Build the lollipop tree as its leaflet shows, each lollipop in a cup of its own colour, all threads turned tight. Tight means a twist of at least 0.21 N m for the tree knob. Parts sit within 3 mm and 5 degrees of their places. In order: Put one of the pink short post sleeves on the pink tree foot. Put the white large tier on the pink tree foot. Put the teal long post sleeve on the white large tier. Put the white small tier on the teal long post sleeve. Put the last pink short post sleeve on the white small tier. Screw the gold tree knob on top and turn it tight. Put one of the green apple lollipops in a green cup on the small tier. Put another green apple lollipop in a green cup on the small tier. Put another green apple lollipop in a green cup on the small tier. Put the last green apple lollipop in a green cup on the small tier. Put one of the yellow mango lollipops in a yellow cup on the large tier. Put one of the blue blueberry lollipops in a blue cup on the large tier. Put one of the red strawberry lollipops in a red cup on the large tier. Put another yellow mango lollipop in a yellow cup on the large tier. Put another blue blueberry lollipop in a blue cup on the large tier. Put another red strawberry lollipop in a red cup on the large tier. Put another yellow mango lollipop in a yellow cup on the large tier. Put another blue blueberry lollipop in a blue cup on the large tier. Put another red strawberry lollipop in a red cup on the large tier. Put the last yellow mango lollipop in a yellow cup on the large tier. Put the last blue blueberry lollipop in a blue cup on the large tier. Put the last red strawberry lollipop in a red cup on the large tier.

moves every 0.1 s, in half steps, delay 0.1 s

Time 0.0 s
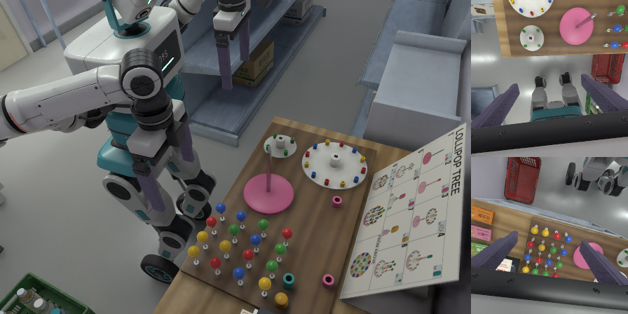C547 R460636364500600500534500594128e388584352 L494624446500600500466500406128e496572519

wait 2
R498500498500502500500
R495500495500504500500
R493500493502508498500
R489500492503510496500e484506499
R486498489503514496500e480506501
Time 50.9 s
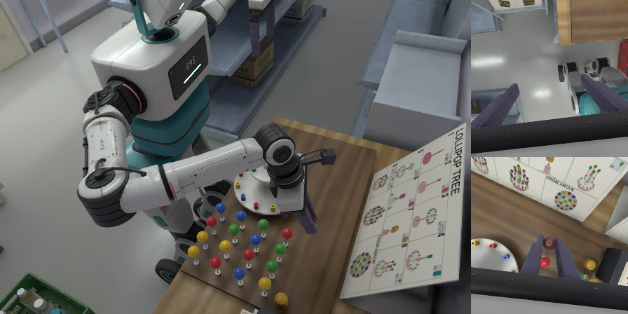C547 R535670356534594494483500401024e440611337 L516642514500600500460500408128e509607582

R461446583502478502500
R463444583502476502500
R464444581502476500500
R464446581502476500500e504468511
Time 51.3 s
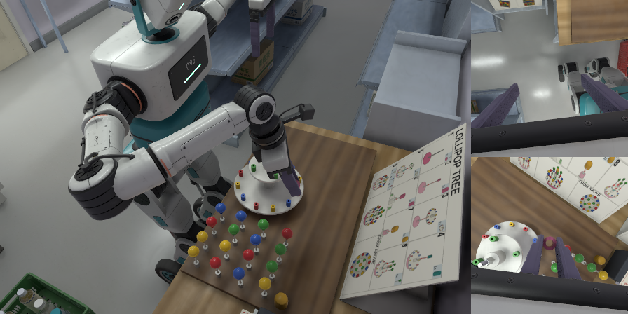C547 R526656376534594501503500400024e439606338 L516642514500600500460500408128e509607582

R464446581500476502500
R466448579500478502500
R467456571502480500500
R475478552502482500500
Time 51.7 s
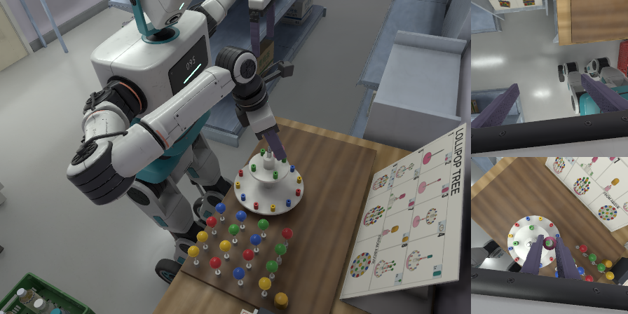C547 R518644394534594506520499402024e441599341 L516642514500600500460500408128e509607582

R484502534502484502500
R493522517502490500500
R499530506500496500500
R500520500500498500500
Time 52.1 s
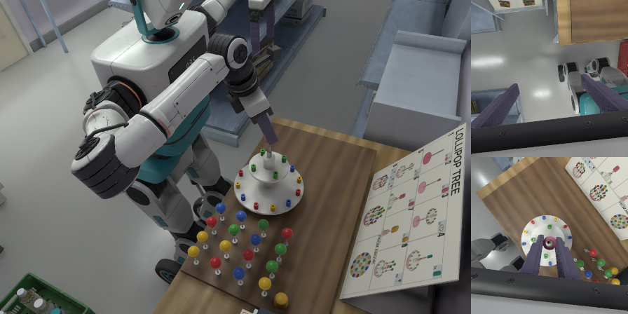C547 R514643402532594511531500405024e442598342 L516643514500600500460500408128e509607582

hold
hold
hold
R500506498
R500510498
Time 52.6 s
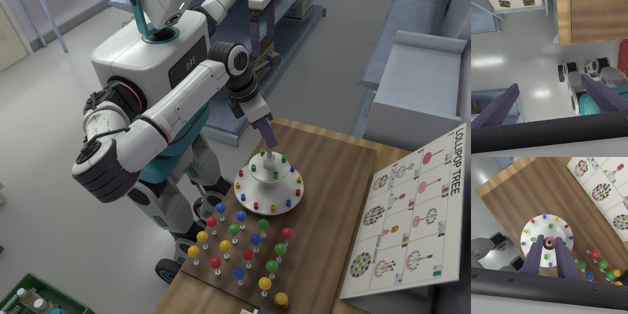C547 R514646402532594511532500405024e442599341 L516642514500600500460500408128e509607582

R500506498
R500504498
R500510500
R500520500
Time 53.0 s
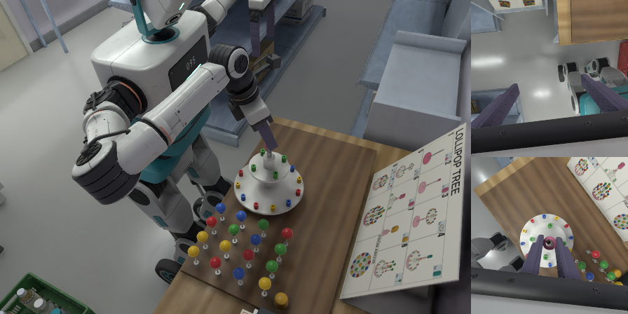C547 R514647402532594511532500405024e442600341 L516642514500600500460500408128e509607582

R500524500
R500526500
R500526500
R500524500
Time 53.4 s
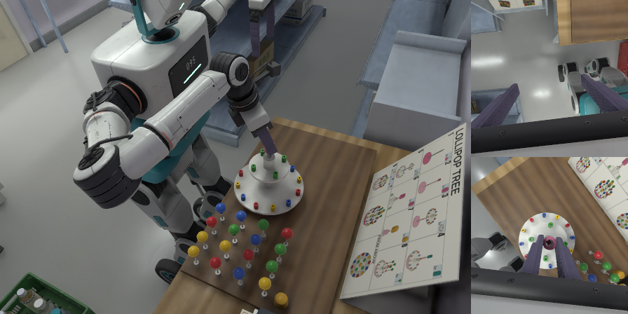C547 R514652402532594511532500405024e442602340 L516642514500600500460500408128e509607582

R500522500
R500520500e498500500
hold
R500502500
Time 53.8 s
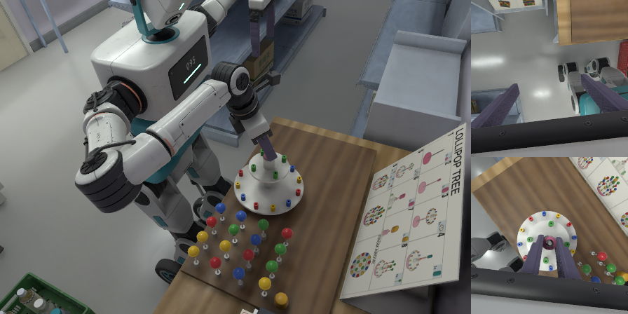C547 R514658402532594511532500405024e442604340 L516642514500600500460500408128e509607582

hold
hold
R500500500500500500518
hold
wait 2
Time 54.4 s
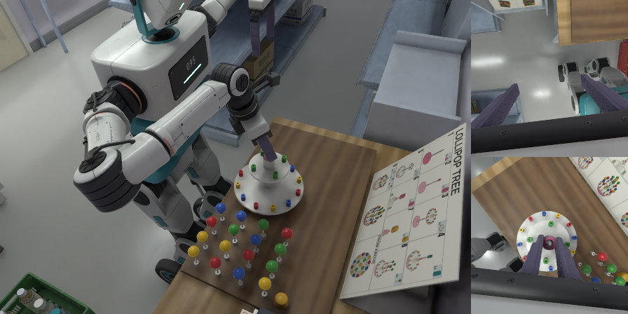C547 R514658402532594511532500405024e442603340 L516642514500600500460500408128e509607582

hold
hold
R492490497
R479474492
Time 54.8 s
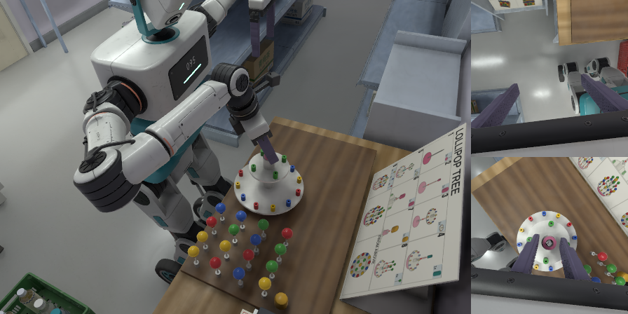C547 R514658402532594511532500405042e442603340 L516642514500600500460500408128e509607582

R466454488
R458438485
R464434486500490502500
R482438489499472506500
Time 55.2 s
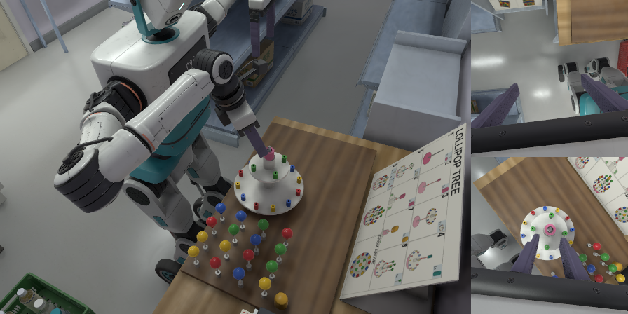C547 R506646399533594511533500406042e435601338 L516642514500600500460500408128e509607582

R502456478497458508500
R515482460493452505500
R523508437491446505500
R531528414491438505500
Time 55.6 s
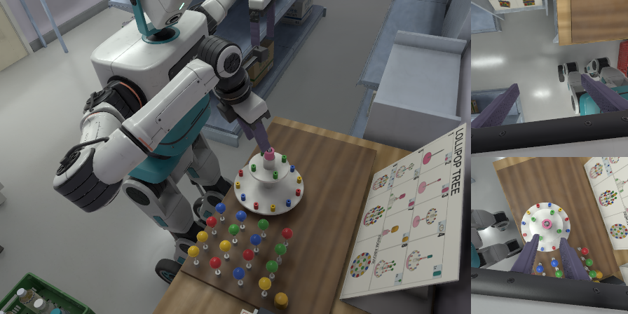C547 R507639392524596517562499421042e435601338 L516643514500600500460500408128e509607582

R535540403489432504500e516522499
R533544402487430504500
R530540408487428504500
R526538411487428504500
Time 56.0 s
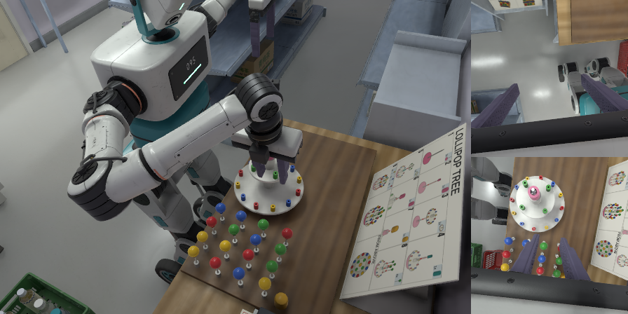C547 R514647371510598519593498463042e439607338 L516642514500600500460500408128e509607582

R523536413487432504500
R521534414487436502500
R520536410490446500500
R515540399490458498500
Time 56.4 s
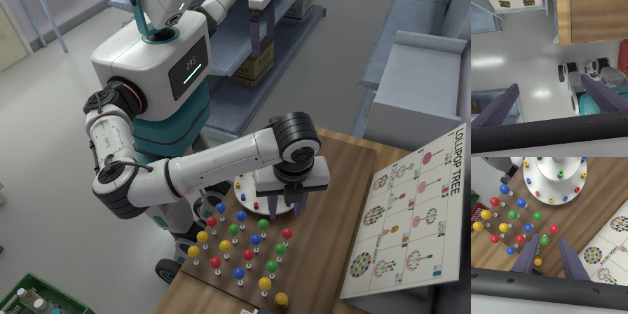C547 R519655352499599515599499513042e447610340 L516642514500600500460500408128e509607582

R506542397490458496500
R488542403490452496500
R477552419489444496500
R478572437489438494500
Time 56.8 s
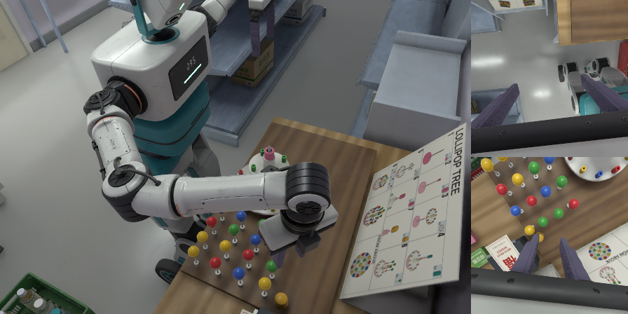C547 R519663333496599510591499542042e450613341 L516642514500600500460500408128e509607582

R488586461489438492500e467530482
R497592481491442492500e468528486
R501578494495458495500
R500554500496482497500
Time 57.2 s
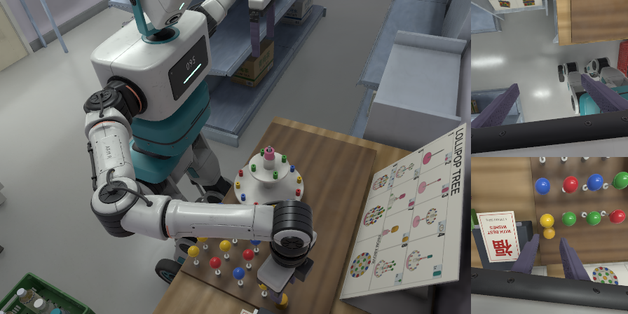C547 R516681323499600501562500578042e443619337 L516642514500600500460500408128e509607582

R500530500498496498500
R500512500
hold
hold
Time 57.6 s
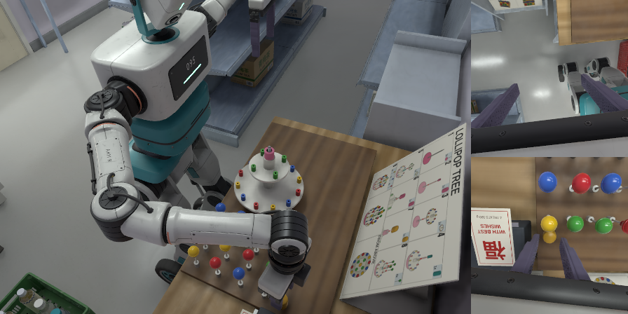C547 R516689323500600500556500583042e442622337 L516642514500600500460500408128e509607582

R498514502
R496530501
R496538499
R500538500
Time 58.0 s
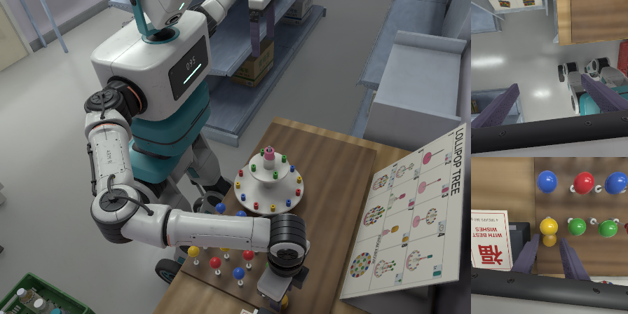C547 R515693323500600500556500583042e441624337 L516642514500600500460500408128e509607582

R500532500
R502520500
R500510500
hold
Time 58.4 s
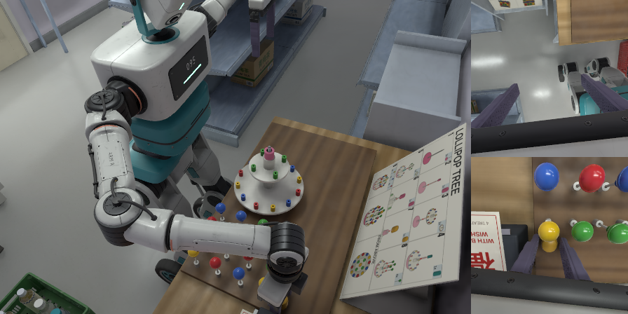C547 R515699323500600500556500583042e442626337 L516642514500600500460500408128e509607582

hold
R500500500500500500481
hold
hold
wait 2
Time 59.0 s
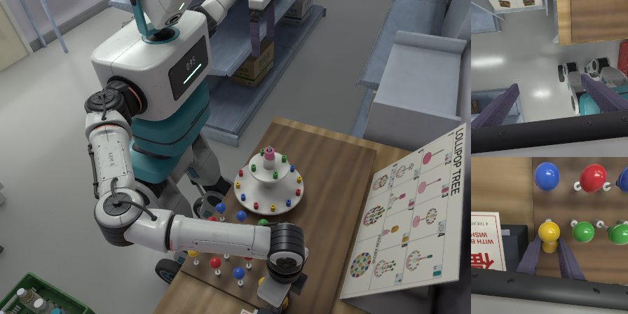C547 R515700323500600500556500583032e442627337 L516642514500600500460500408128e509607582

hold
hold
R500500500500500500491
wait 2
R500478500500498500500
R500454500500496500500
R502428502500488500500
